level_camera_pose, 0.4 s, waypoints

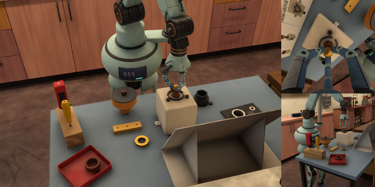R 122 695 949, 0 100 0, -33 0 94, 19, tips 0 -18 146, 15 9 146, -16 9 147. Base. Camera 886, -2 61 79, 100 3 0
R530674487500600500467500594019t500500500i500500500m500500500 B500500500

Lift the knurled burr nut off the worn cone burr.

R530671487500600500478500597004t500509496i488494494m512493494
